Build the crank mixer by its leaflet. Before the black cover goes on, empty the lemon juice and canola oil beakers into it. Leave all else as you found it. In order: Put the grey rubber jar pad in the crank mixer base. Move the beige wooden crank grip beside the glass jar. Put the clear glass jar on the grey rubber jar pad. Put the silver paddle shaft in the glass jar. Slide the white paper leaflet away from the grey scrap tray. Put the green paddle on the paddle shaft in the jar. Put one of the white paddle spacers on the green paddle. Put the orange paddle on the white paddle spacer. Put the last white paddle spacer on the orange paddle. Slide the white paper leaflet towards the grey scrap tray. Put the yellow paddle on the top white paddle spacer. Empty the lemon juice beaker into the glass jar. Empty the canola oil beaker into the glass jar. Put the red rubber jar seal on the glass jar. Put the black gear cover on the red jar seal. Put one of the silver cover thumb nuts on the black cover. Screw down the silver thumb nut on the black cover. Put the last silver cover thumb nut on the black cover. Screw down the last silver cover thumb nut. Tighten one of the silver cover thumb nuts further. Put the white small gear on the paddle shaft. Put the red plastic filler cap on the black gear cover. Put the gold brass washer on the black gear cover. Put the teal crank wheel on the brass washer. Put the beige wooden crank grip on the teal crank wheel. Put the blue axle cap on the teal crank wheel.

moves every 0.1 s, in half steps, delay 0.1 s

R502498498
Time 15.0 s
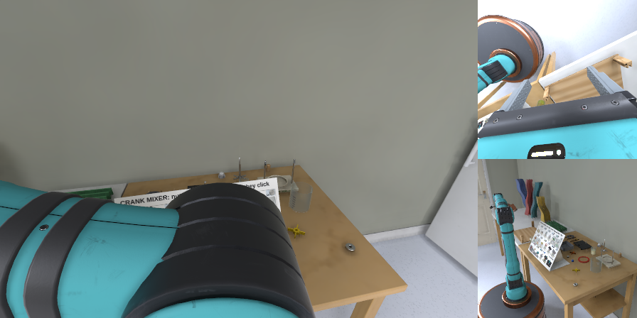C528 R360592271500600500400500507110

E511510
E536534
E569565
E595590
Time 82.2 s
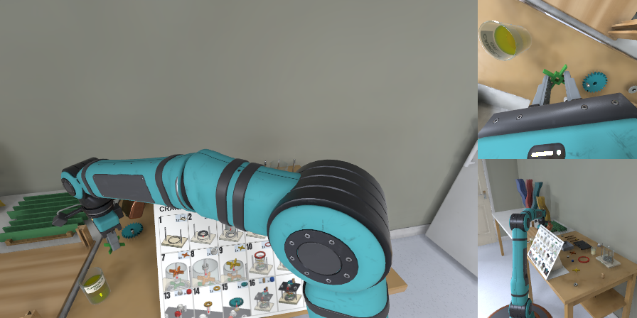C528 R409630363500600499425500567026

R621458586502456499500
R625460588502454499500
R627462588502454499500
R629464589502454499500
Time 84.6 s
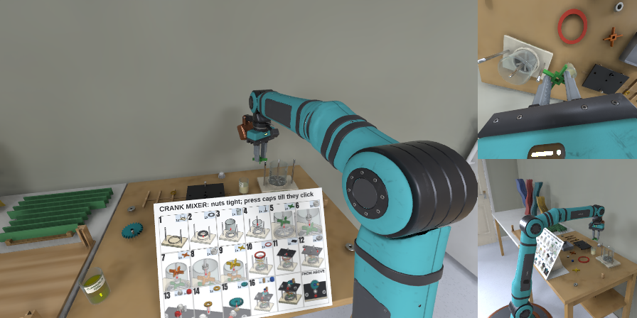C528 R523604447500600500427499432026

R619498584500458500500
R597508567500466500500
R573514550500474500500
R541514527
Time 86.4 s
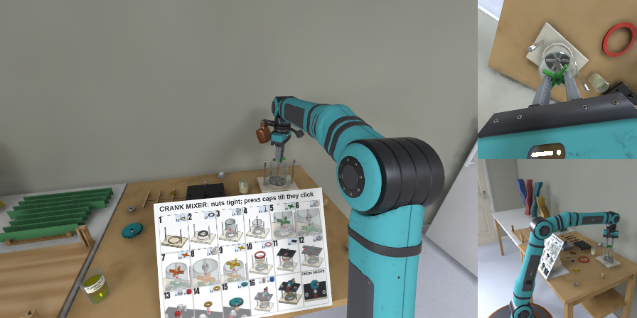C528 R544614463500600500447500415026

R501570497
R502572496
R502570496
R502564496
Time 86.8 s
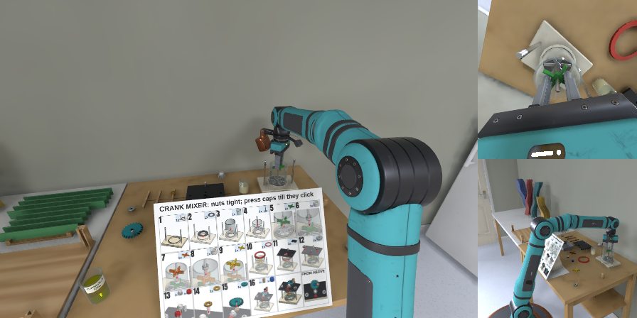C528 R544625463500600500447500415026

R501546497
hold
R501508497
hold
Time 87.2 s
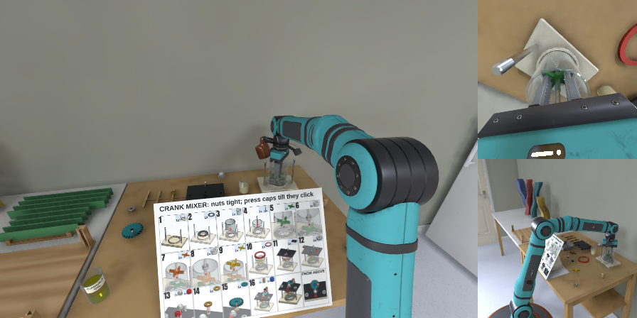C528 R544633463500600500447500415026

hold
hold
R502498499500500500514
R502498499500500500508
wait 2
R501496497
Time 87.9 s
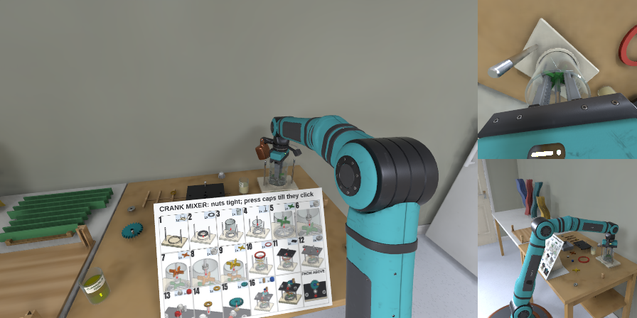C528 R545634463500600500447500415026

hold
hold
hold
R501470497
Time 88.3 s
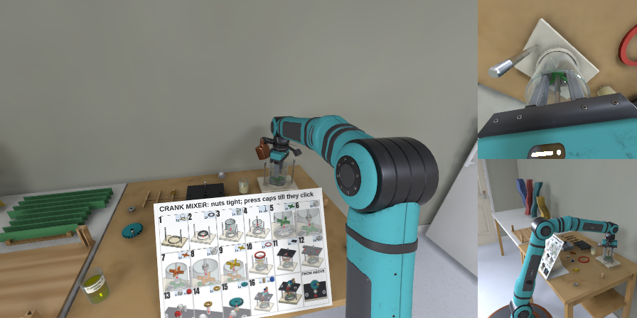C528 R545633463500600500447500415034

R502440499
R502400499
R499376498
R498374497
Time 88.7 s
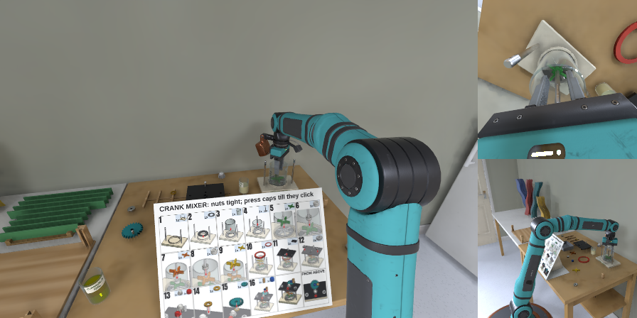C528 R545627463500600500447500415034

R493386493
R474408481
R450428465
R420450444
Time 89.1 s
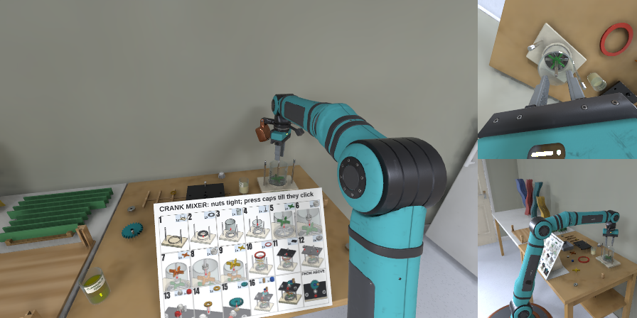C528 R544609462500600500447500415034

R396468428
R380486417
R373498414
R371508411
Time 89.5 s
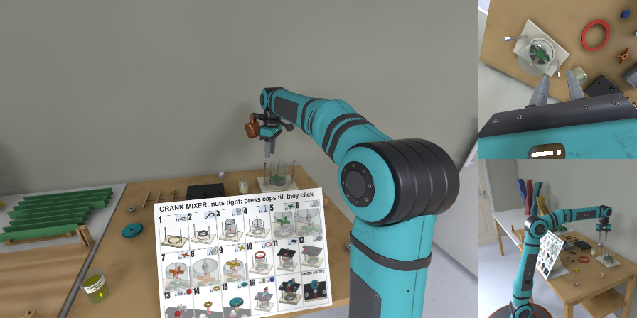C528 R530603453500600500447500415034

R371514411
R371520411
R372524412
R372528412
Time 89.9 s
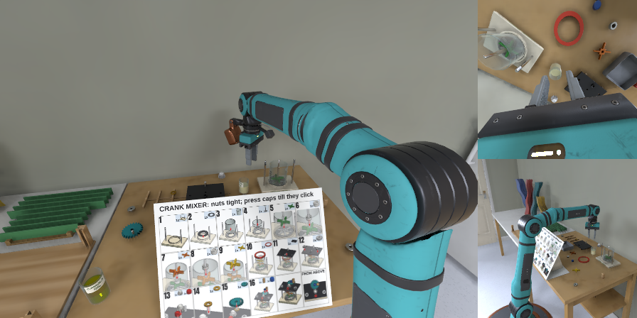C528 R507606438501600500447500415034

R374530411
R374532411
R374534411
R373536414
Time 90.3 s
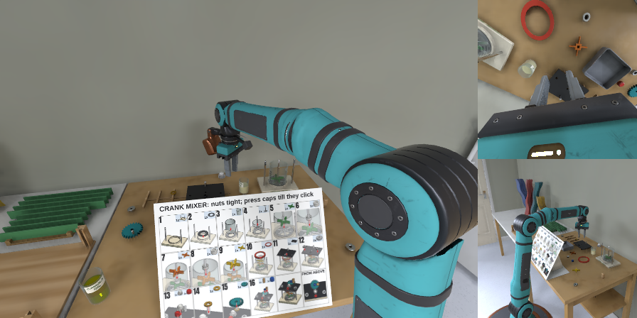C528 R490610427501600500447500415034

R374540416
R376542415
R376544415
R376546415
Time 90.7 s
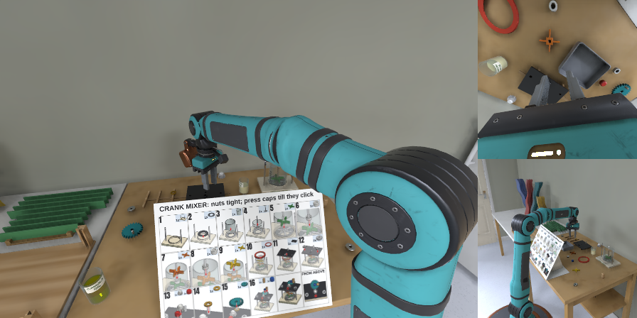C528 R468617412501600500447500415034

R376548415
R377552416
R379556415
R381560419
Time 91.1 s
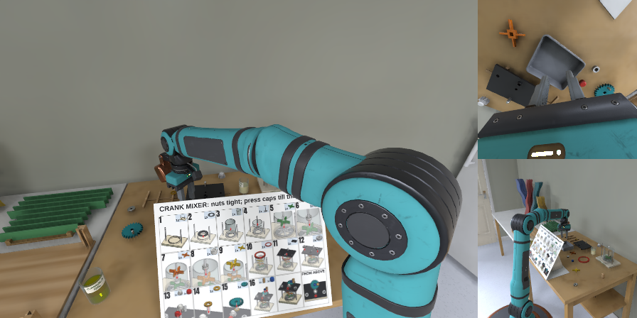C528 R451624401501600500447500415034

R389564423
R409564437
R433558452
R460542470
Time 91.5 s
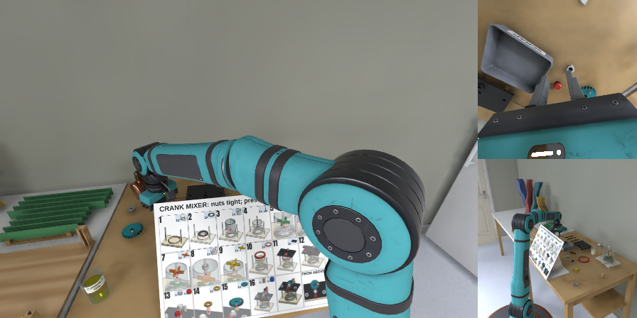C528 R433635388501600500447500415034

hold
hold
hold
hold
